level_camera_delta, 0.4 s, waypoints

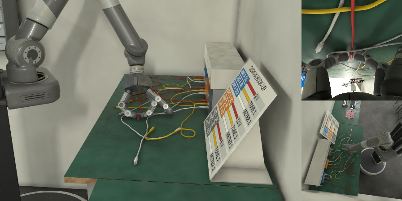R -46 552 1291, 5 89 -46, 99 -9 -6, 14, tips 0 -21 157, 30 126 155, 0 16 160, -30 126 155. Base. Camera 560, 0 35 94, 100 0 0

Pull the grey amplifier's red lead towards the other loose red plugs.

R499494499500500500506t500496501i500499501m500502500r500500501 B500500500
